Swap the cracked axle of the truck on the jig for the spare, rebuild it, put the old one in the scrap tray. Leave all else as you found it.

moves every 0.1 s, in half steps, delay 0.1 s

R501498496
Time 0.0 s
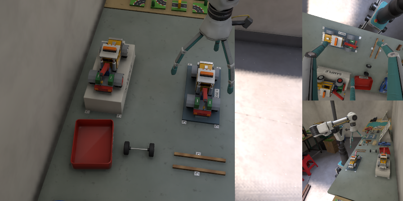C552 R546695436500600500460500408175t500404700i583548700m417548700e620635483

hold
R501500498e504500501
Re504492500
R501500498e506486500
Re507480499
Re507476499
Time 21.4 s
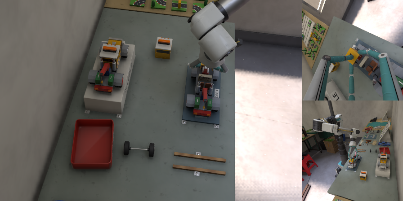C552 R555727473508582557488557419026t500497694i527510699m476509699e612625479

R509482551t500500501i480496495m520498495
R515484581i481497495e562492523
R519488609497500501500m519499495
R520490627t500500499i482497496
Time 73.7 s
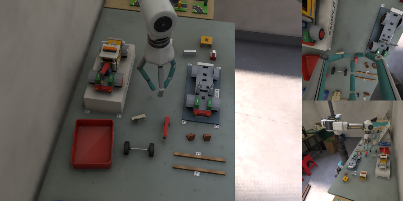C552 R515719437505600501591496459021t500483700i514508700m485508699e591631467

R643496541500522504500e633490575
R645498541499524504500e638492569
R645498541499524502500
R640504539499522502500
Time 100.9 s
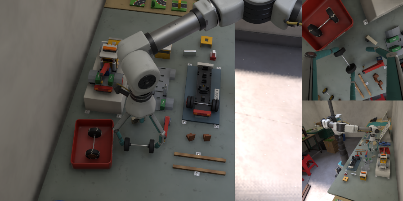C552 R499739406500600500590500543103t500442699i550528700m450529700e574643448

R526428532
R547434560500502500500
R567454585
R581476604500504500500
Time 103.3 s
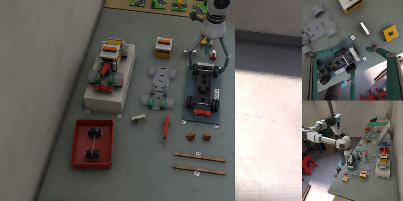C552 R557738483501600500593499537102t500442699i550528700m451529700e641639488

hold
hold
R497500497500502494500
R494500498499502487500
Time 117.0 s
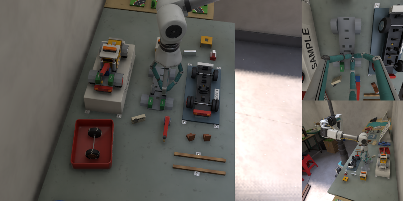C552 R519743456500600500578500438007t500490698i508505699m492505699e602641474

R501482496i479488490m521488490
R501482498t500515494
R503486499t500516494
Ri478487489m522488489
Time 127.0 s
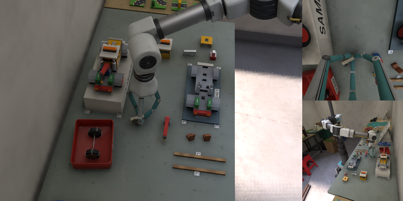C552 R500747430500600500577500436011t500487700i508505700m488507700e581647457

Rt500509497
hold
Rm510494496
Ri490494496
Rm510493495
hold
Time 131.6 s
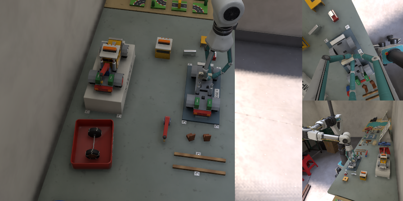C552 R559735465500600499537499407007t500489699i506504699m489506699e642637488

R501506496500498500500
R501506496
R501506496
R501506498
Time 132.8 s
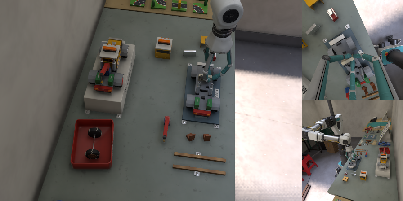C552 R559737465500600498538499408008t500489699i506504699m489506699e641638488

Rt500498499i501501499m499500499
Ri501501499m498500499
Rt500497500i502501500m498501500
Rt500493500i509505500m493504500
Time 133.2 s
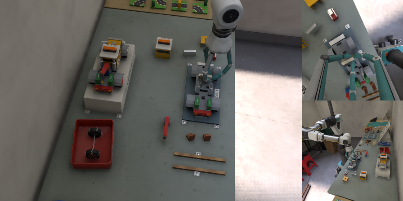C552 R559737465500600498538499408013t500486698i508505699m487507699e641638488

Rt500494501m495503501
hold
hold
R501490496
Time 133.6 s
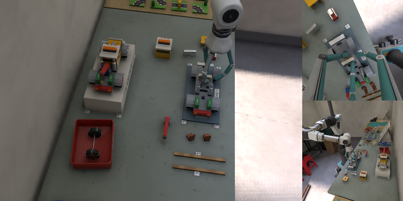C552 R559737465500600498538499408028t500480699i517510699m482510700e641638488

R501476496
R496466499
R487464499502500501500
R478470500502502501500
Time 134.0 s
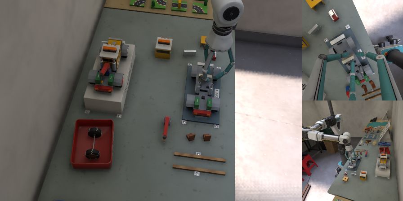C552 R559734465500600499538499408028t500480699i517510699m482510700e642637488

R472480500
R475488498503502499500
R484494498
hold
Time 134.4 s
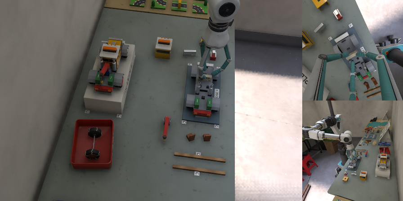C552 R555731466500600499537499407028t500480699i517510699m482510700e639636487

hold
hold
R501498498t500502500i498499500m503499500
Rt500505500i496498500m505497500
hold
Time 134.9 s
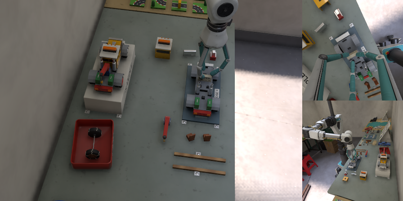C552 R554731466500600500537500407025t500481699i516509699m483510700e637636487

Rt500505500i496498500m504497500
Rt500505500i496498500m505497500
Rt500505500i496498500
Rt500505500i496498500m505497500
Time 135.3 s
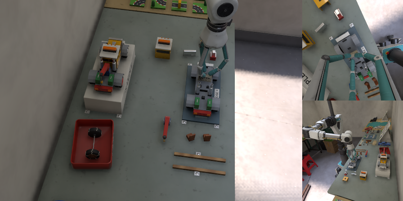C552 R554731466500600500537500407012t500488699i511507699m489506700e637636487

Rt500505500i496498500m505497500
Rt500505500i497498500m505497500
Rt500505500i497498500m505497500
Rt500504500i496498500
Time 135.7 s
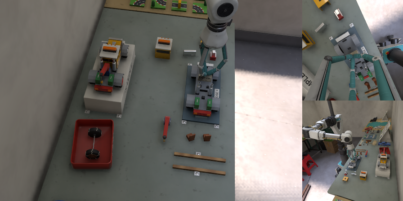C552 R554731466500600500537500407000t500494700i507504699m495503700e637636487

R501502498i496497500m503498499
R501508498t500503499i498498499m505497498
R501514498t500507497i494496497m509495496e500500500
R501518496
R501518496t500506498
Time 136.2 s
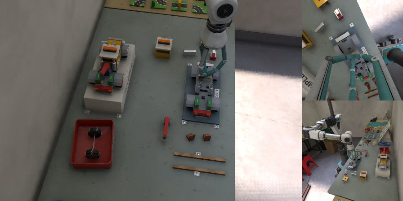C552 R554732466500600500537500407000t500495700i506504700m495503700e637637487

R501524496t500510496i488493495m513491494
R503532499t500515494i482490492m519488491
R503536499t500516494
R503528499
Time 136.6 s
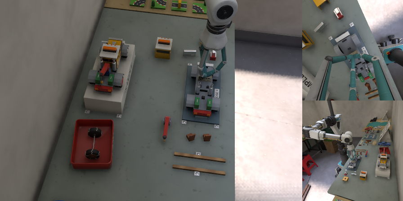C552 R554733466500600500537500407000t500496699i506503699m497503699e637636487

R503518499
R503510497
R503502499
R504500501
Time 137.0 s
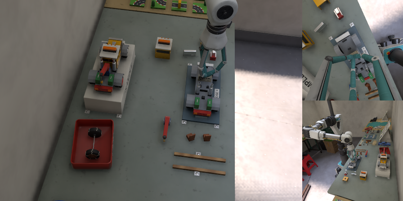C552 R554733466500600500537500407000t500496699i505503699m497503699e637636487

R503500503
hold
R504502501
Rt500514494
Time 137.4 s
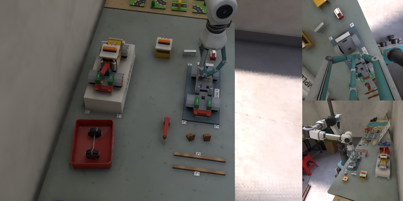C552 R554733466500600500537500407000t500497699i505504699m497504699e637636487

hold
hold
R502490501t500512495i485491493m516488492
R503476497t500502498i494496497m505494496
R501450481502498501500t500491500i505502500m493502499
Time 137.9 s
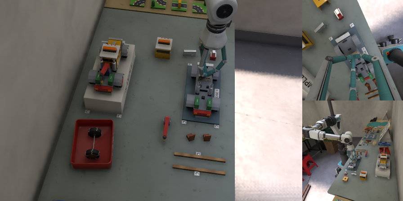C552 R554733467500600500537500407000t500497699i505503699m497504700e637636487

R501430455502494501500t500487500i509505500m489505500
R500432420500492500500t500490501i508505501m491505501
R500446392500490500500e470476494
R500466373500490500500
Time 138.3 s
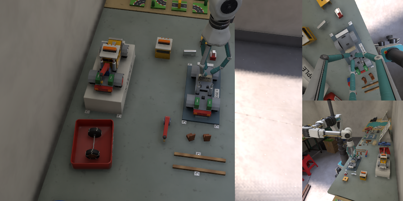C552 R554724460500600500540500408019t500484699i513508699m487508699e637634487

R500480362500490500500
R502490356500490500500
R500496356498490499500
R501506358498488499500e416494473
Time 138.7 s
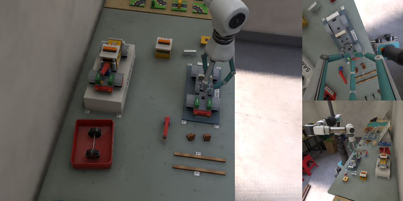C552 R554721439499600501545501410020t500483700i514508700m486508699e629631485

R500516360498488499500
R502538372500490500500
R502560389500490500500
R503576419500492500500
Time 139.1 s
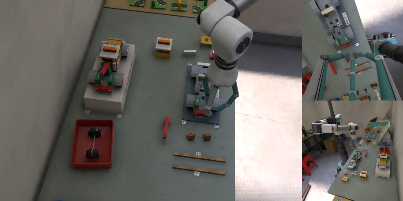C552 R553724419500600501550501413020t500483700i514508700m486508699e615630481

R500578446498492499500
R501564470
R502546486
R500526494499498502500
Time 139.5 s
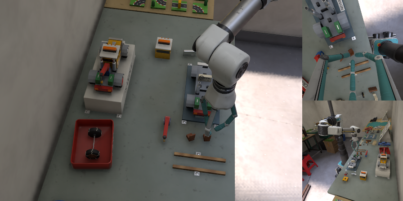C552 R553736410500600500553500415020t500483700i514508700m486508699e606636477

hold
hold
hold
hold
R501506496
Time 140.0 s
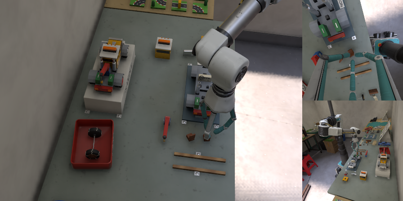C552 R553738410500600500554500416020t500483700i514508700m486508699e605638476

R501516498500498500500
R501528498
R501536498
R503536499e498512499
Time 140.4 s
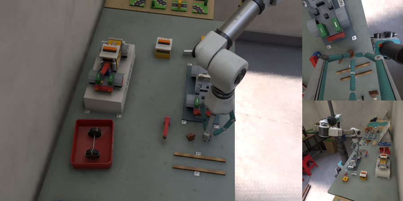C552 R553741410500600500554500416020t500483700i514508700m486508699e605639476

R503528499e497512497
R501516498e500504500
hold
hold
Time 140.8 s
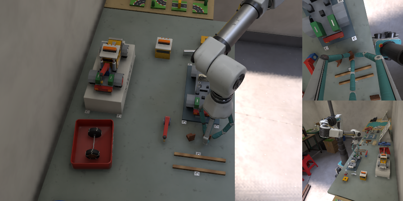C552 R553745410500600500554500416020t500483700i514508700m486508699e604641476

Rt500503500i497499500m502498500
Rt500505500i496498500m504497500
Rt500505500i496497500m504497500
Rt500505500i496497500m505498500
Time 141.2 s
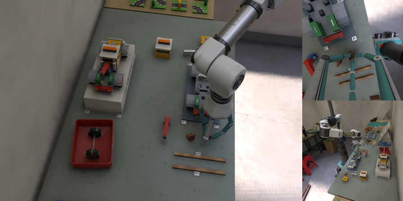C552 R553746410500600500554500416013t500487700i511506700m489506700e604641476

Rt500505500i496497500m505498500
Rt500505500i495498500m505498500
Rt500503498i496498498m503498498
Rt500506497i491495496m508494496
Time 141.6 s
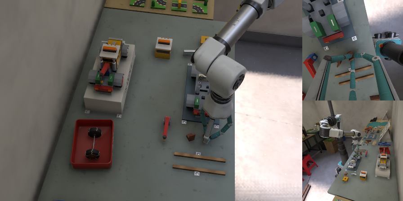C552 R553746410500600500554500416006t500491700i508505700m492505700e604641476

Rt500510495i487492493m513491493
Rt500511496i487492494m514491494
Rm514492494
hold
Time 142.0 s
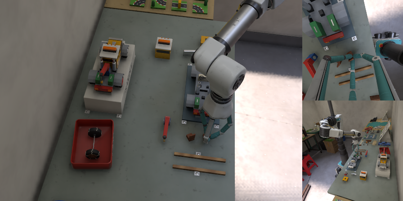C552 R553746410500600500554500416003t500492699i506504699m493504699e604641476

hold
R501486496t500509497
R501470496
R501438498502504501500
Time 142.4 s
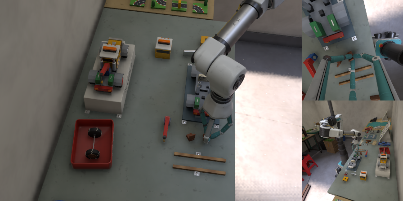C552 R553745410500600500554500416003t500492699i507504699m493505699e604641476

R501408503502506501500
R502384512502508501500
R504370523500510500500
R506372543500510500500
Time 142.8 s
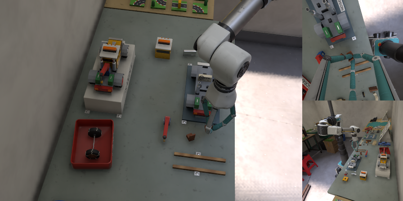C552 R553732412499600501552501414003t500492699i507504699m493505699e606635477

R508380566500510500500i488493495m513491494
R510408593500510500500e594464534
R512438615502510501500e602482535
R515468629502510501500e604496531
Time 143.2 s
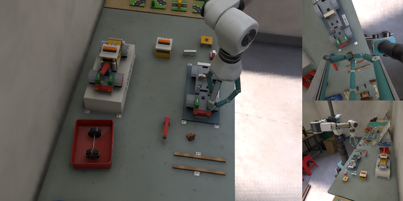C552 R554715422499600500547501412003t500492699i506504699m493504699e617628481

R516488636502510501500e605510529
R514514635502510501500e594520525
R514536626502510501500e582526516
R511562601502510501500e556530512
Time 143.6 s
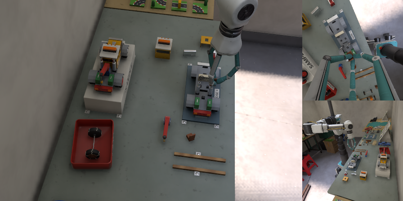C552 R556713443498600500542501409003t500492699i506504699m493504699e632628486

R508584572502510501500e536536508
R505586541e517534505
R503580519e504530501
R502562505e496518500
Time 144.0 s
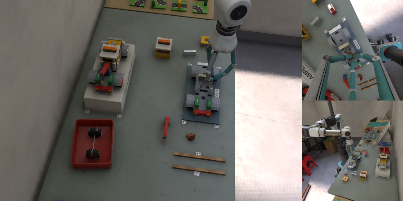C552 R557725455498600501538501408003t500492699i506504699m493504699e639633487

R500544500m513490494e496512500
R501526498e502512501
Re502506501
hold
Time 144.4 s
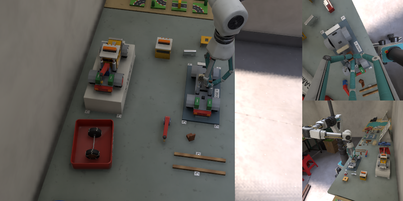C552 R557733455498600501538502407003t500492699i506504699m493504699e638635487

R501500496
hold
hold
R501500496502502501500
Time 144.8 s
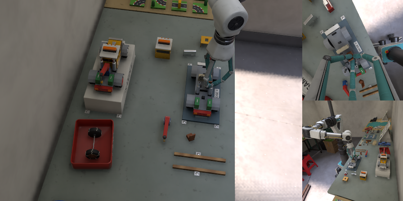C552 R557733455498600501538502407003t500492699i506504699m493504699e638636487

R500502494503502503500
R500504494
R501504496504500501500
R501506498
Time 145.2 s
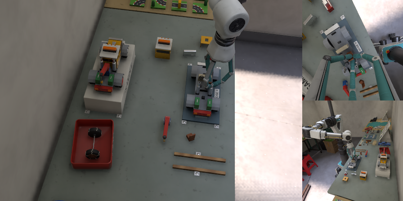C552 R557734455497600502537503407003t500492699i506504699m493504699e638636487

R501506498
R501508498
R501506496
hold
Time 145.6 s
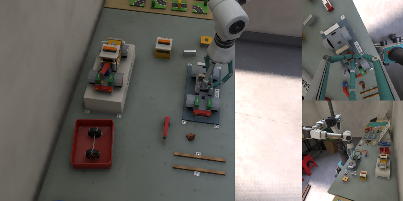C552 R557735455497600503537504407003t500492699i506504699m493504699e637636487

hold
hold
hold
hold
